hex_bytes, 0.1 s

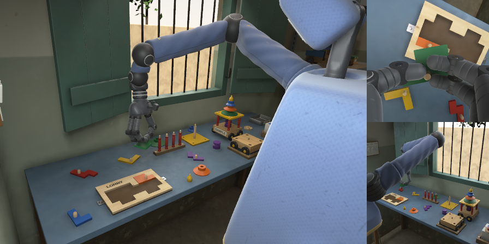R -140 448 915, 11 97 -22, -55 -13 -82, 2, tips 0 -14 159, 15 8 159, -15 13 160. Camera 619, 2 36 93, 100 -5 0

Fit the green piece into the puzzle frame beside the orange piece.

85785E87A7B97D18DCFFF800800800800800800800800800
